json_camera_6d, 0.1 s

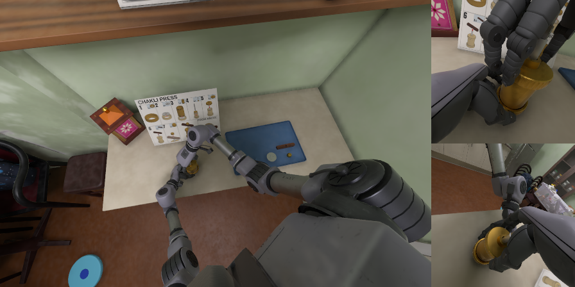R -136 110 825, 0 36 93, -68 69 -26, 74, tips 15 2 124, 24 91 126, 5 91 125, -11 41 63, -27 37 57. L -151 151 909, 65 -3 76, 49 78 -39, 42, tips 15 -8 125, 24 -85 126, 5 -45 63, -12 -43 56, -28 -40 51. Base. Camera 913, 0 -36 -93
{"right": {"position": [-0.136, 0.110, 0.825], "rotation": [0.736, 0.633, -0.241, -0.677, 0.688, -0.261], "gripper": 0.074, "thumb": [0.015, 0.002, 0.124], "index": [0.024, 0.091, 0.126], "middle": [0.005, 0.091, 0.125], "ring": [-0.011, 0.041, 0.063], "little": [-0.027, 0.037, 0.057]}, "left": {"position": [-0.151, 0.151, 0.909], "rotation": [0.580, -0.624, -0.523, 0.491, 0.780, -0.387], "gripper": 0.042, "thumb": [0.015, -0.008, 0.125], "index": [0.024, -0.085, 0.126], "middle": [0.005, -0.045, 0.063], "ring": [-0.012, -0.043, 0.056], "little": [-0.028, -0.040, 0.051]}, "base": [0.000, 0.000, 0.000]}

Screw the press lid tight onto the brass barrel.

{"right": {"position": [-0.136, 0.110, 0.824], "rotation": [0.968, 0.236, -0.091, -0.253, 0.901, -0.352], "gripper": 0.067, "thumb": [0.015, 0.007, 0.124], "index": [0.024, 0.086, 0.126], "middle": [0.005, 0.086, 0.125], "ring": [-0.012, 0.040, 0.066], "little": [-0.027, 0.038, 0.059]}, "left": {"position": [-0.151, 0.151, 0.909], "rotation": [0.580, -0.625, -0.523, 0.490, 0.780, -0.388], "gripper": 0.027, "thumb": [0.019, -0.043, 0.118], "index": [0.021, -0.050, 0.118], "middle": [0.005, -0.045, 0.063], "ring": [-0.012, -0.043, 0.055], "little": [-0.028, -0.040, 0.051]}, "base": [0.000, 0.000, 0.000]}
